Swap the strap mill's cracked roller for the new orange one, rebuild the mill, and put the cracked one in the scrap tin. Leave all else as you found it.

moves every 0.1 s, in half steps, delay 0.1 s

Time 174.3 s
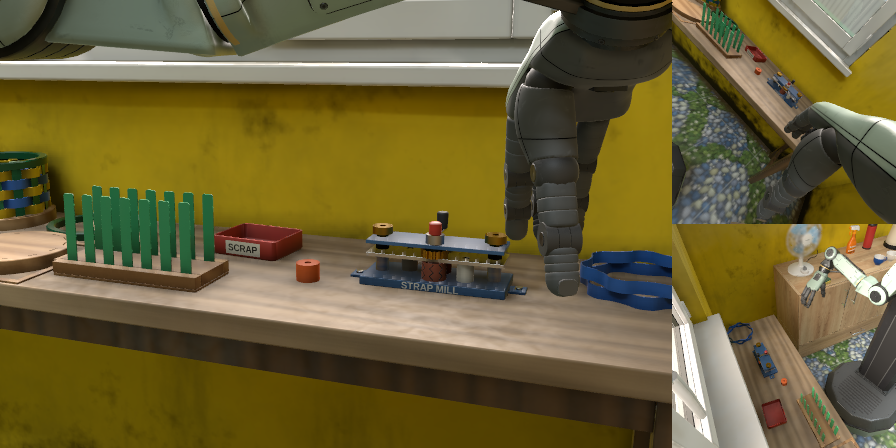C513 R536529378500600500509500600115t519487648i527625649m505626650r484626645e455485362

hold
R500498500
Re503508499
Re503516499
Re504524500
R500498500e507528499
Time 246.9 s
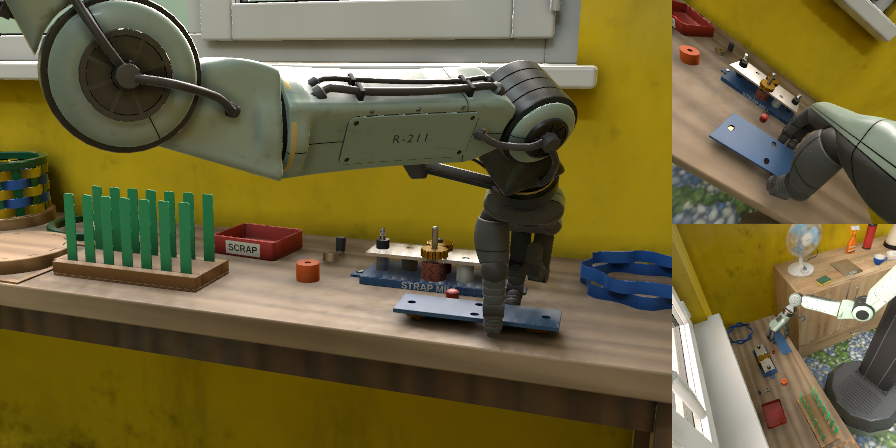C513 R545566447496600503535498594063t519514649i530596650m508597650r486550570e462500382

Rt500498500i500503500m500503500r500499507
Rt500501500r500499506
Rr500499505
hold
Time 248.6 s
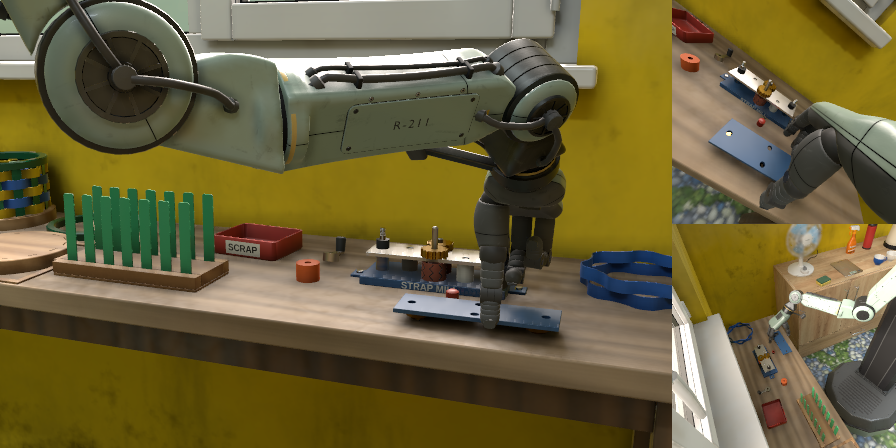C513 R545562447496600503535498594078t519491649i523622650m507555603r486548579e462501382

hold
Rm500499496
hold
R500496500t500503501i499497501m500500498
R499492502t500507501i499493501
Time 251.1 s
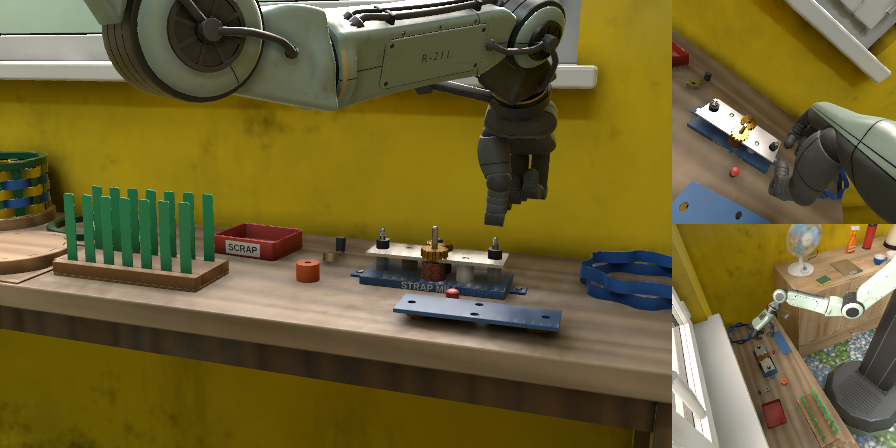C513 R550548472498600501535500594006t523537626i524573628m508553587r486548577e472492397

R506502531
R505510530
R503518524
R504522518
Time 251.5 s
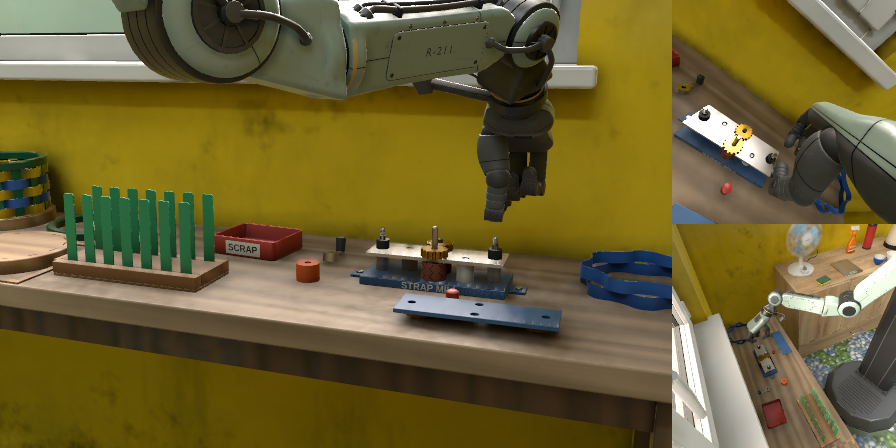C513 R551549479499600500535500594015t523532629i523580630m508553590r486548580e475489401

R502526513499500497500
R501526507
R499530502
R501538498
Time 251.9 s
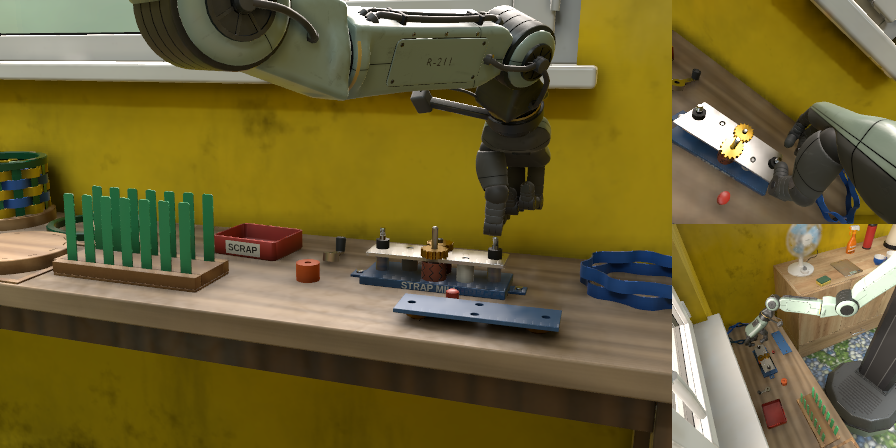C513 R552555481500600500535500594015t523532629i523581630m508553590r486548580e476488403

R501538498
R500526500
R498514499
hold
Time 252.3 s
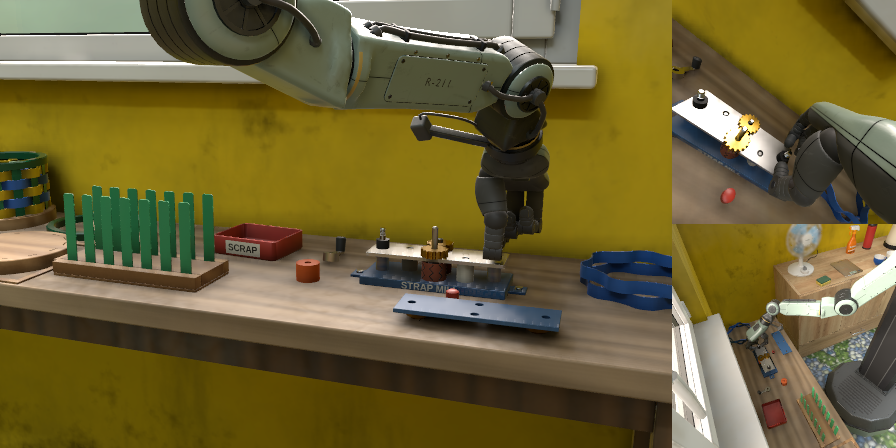C513 R552562481500600500535500594015t523532629i523581630m508553590r486548580e477487403

hold
R500500500
hold
Rt500504500i500497501
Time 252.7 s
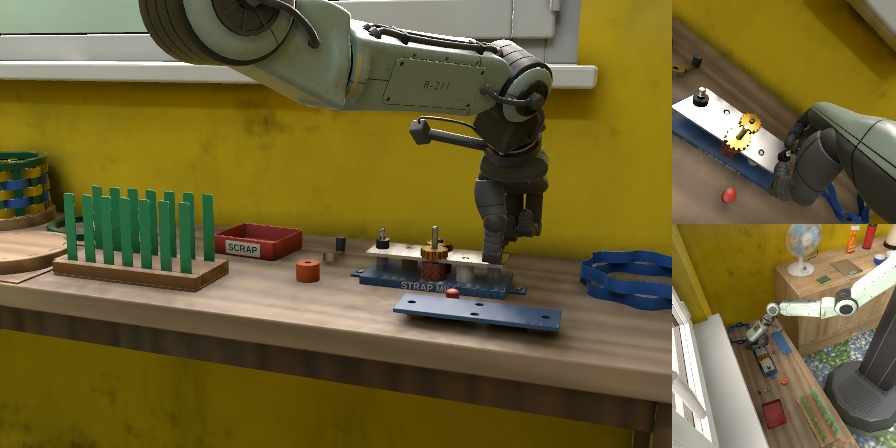C513 R552562481500600500535500594015t523532629i523580630m508553590r486548580e477487403

Rt500505500i500495501
Ri500495500
Ri501495500
Rt500497500i501495500
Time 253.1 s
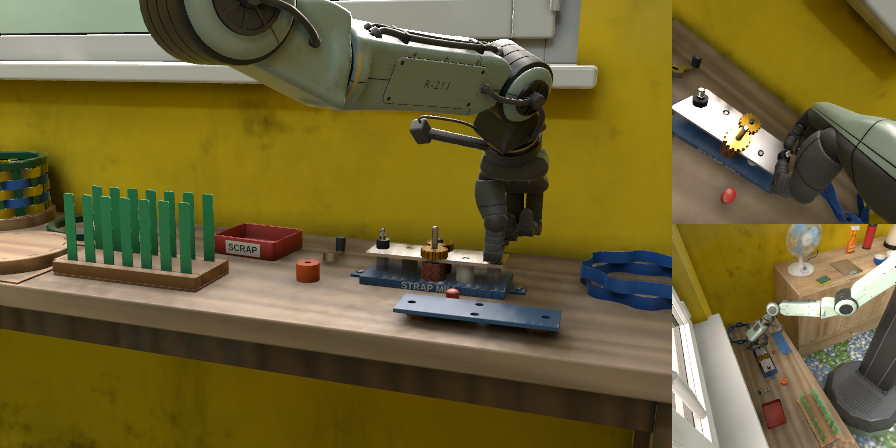C513 R552562481500600500535500594009t523536629i524576631m508553590r486548580e477487403

Ri501495500
Ri500495500
Ri500495500
Ri501495500
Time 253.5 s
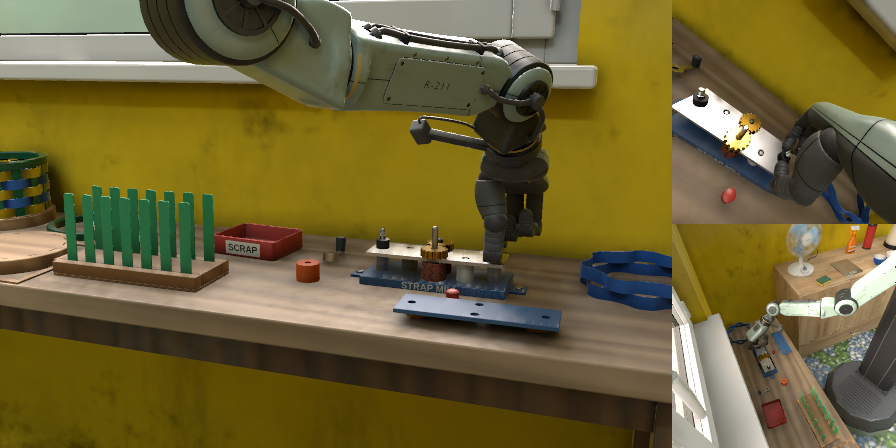C513 R552562481500600500535500594009t523533629i524569631m508553590r486548580e477487403

Rt500502499i500499499r500500499
Rt500505498i500498498m500500497r500500497
Ri500497497m500499496r500500496
R498492499t500504499i501496498m500500496r500500496
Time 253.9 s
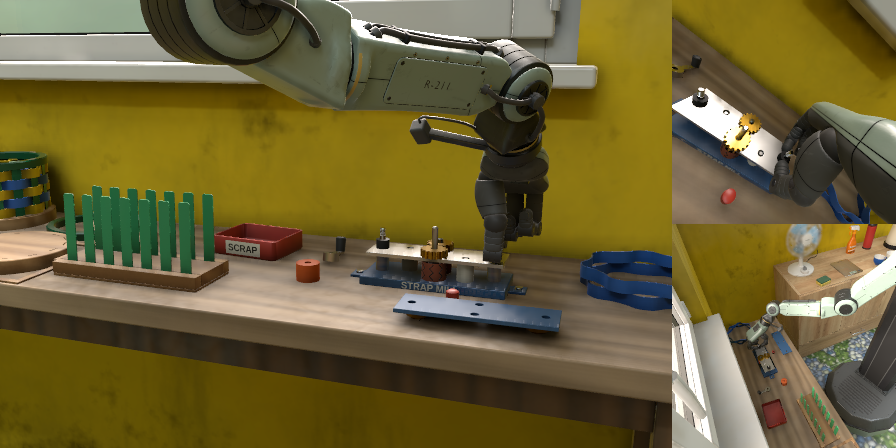C513 R552562481500600500535500594006t523536628i524568630m508553588r486548578e477487403

R500480500i501495498m500500496r500500497
R500462500m500500496r500500497
R500444500m500500496r500501497
R484442496
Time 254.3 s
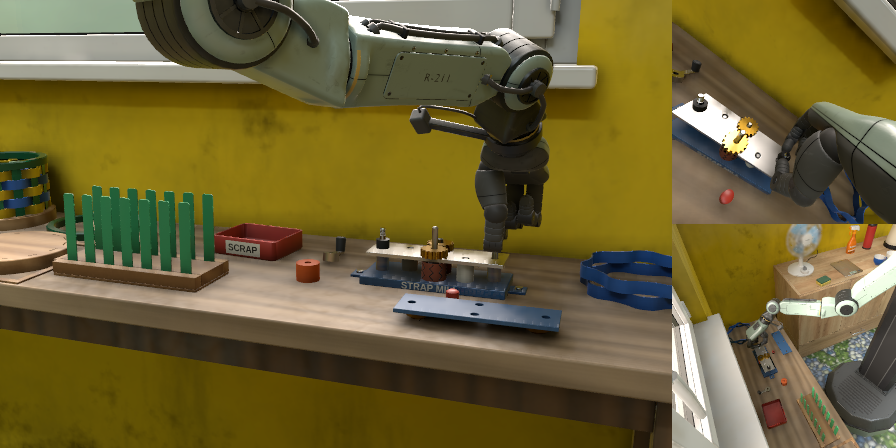C513 R552556481500600500535500594005t523537629i525569631m508552582r486548573e475488402

R456460486m500500496r500501497
R429482476
R413498472m500500497r500501497
R402512471m500501498
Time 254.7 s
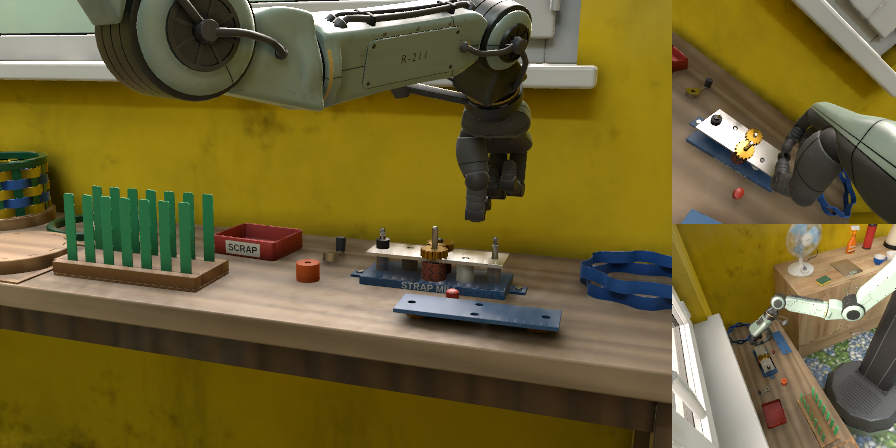C513 R541548477501600500535499594005t523537629i525569631m508552578r486550570e463497395

R397522468
R400528467m500501499r500501499
R401534468
R405542470
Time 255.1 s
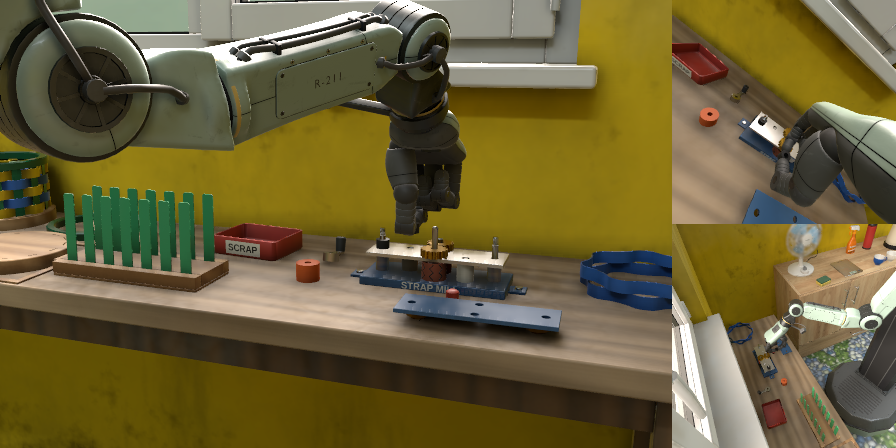C513 R519553470501600500535499594005t523537629i525569631m508554576r486551568e444505384

R418556475
R438566481
R465562488
R488548496
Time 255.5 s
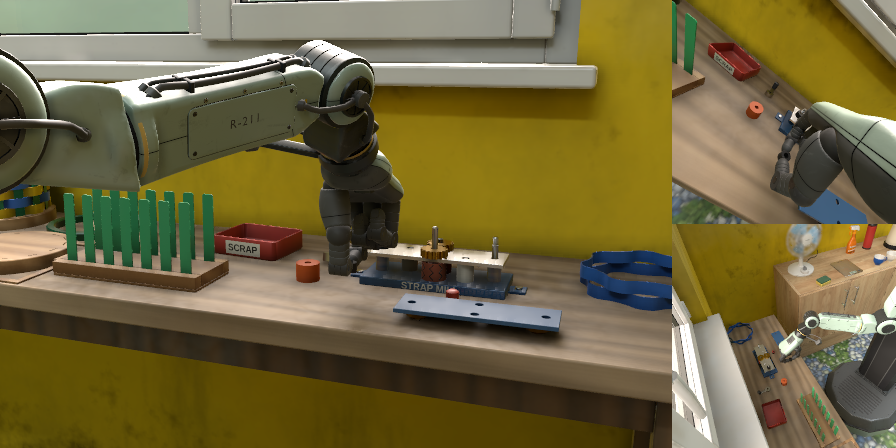C513 R503566465500600500535500594005t523537629i525569631m508554576r486551568e434508376

R498532499
R498518499
R500510500
R500508500
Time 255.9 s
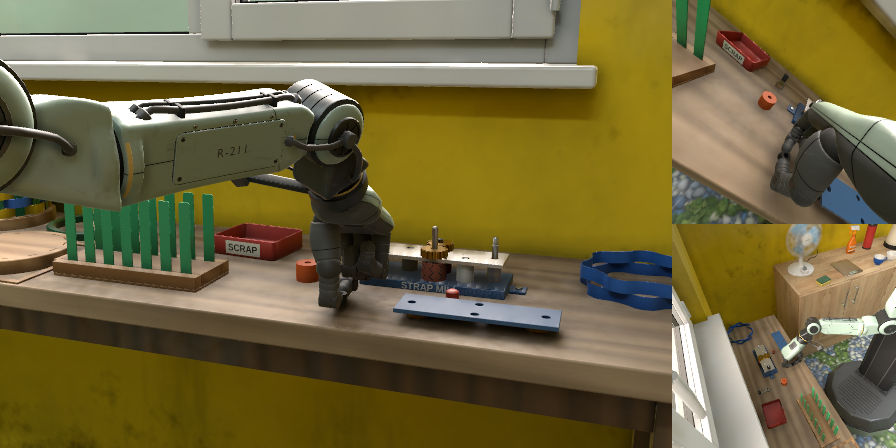C513 R502572465500600500535500594005t523537629i525569631m508554576r486551568e434508376

hold
hold
hold
Rt500501499i501498499
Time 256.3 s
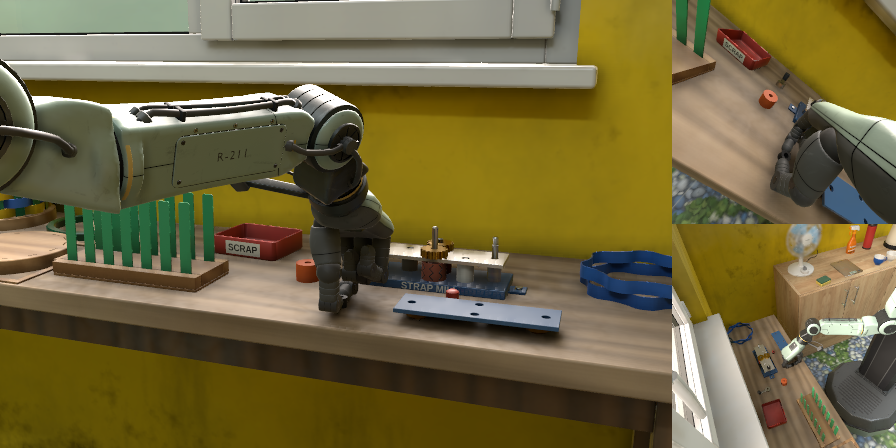C513 R502573465500600500535500594005t523537629i525569631m508554576r486551568e434508376

Rt500499500i500500501
Ri500501500
Rt500499500
Rt500499500i500501500
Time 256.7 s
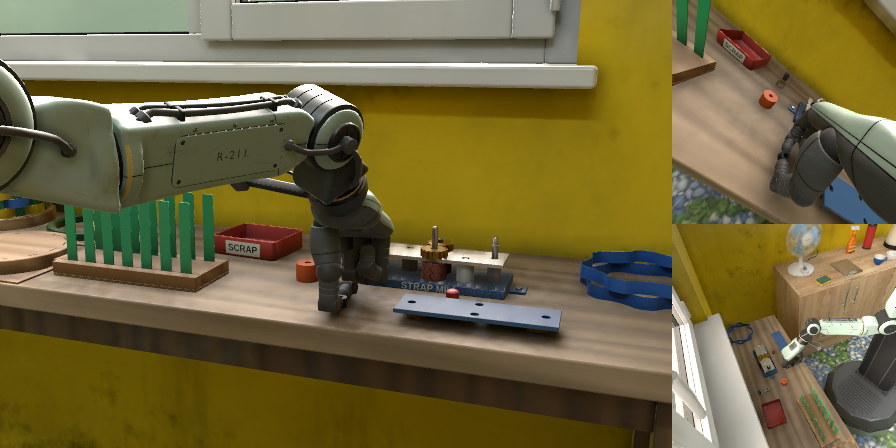C513 R502573465500600500535500594007t523536629i525570631m508554576r486551568e434508376

Rt500498500i499502500
Rt500494501i499507500m500500501r500499501
Rt500492500i498513499m500499506r500498506
Rt499496500i498513499m500498509r500497508
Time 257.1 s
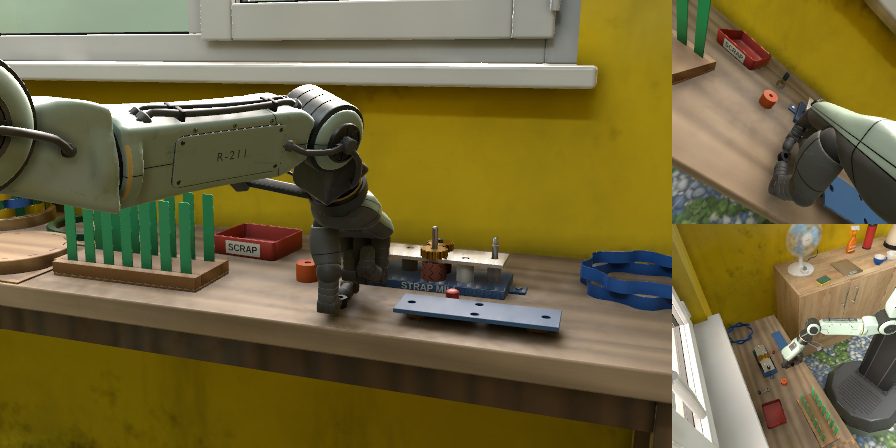C513 R502573465500600500535500594017t523529629i524577630m508553578r486550570e434508376

Rt500500499i499508499m500499509r500498508
Rt500503500i500500501m500500507r500500506
Rt500503500i500497501
Rr500500502
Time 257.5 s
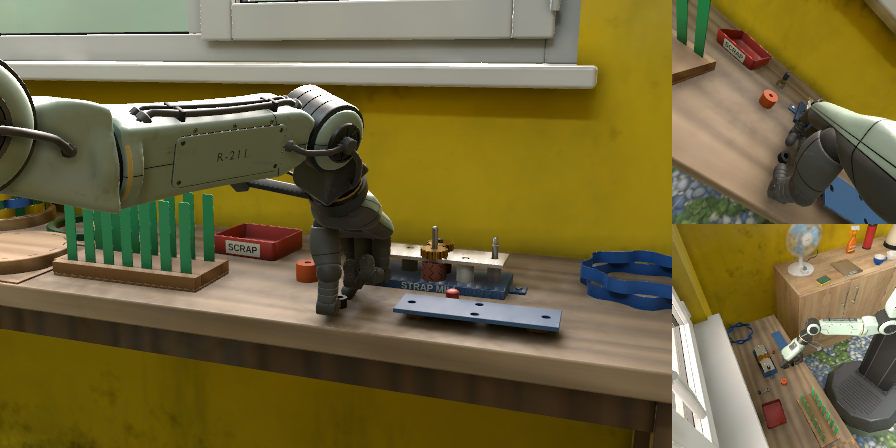C513 R502573465500600500535500594018t522530629i523583631m508552588r486549579e434508376

Ri500498500m500500501
Ri500498500
R498490499
R498476499
R507456513
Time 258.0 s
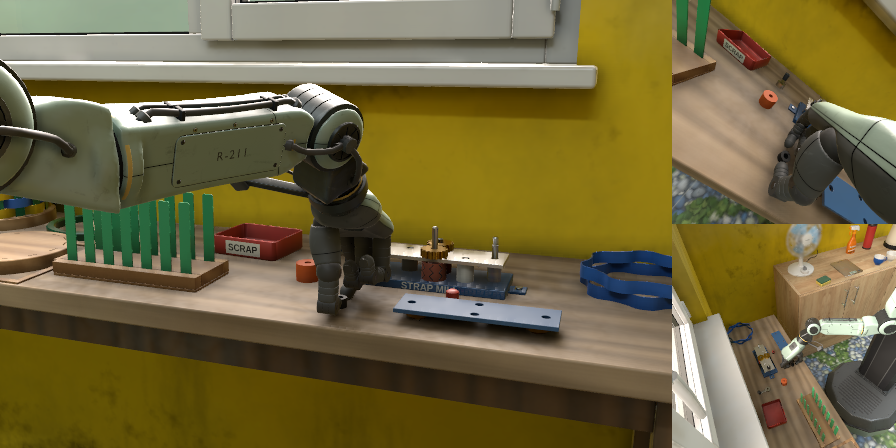C513 R502571465500600500535500594015t522532629i523580631m508552589r487548580e434508376

R519438533i500501500
R528434553
R536442569
R539452577
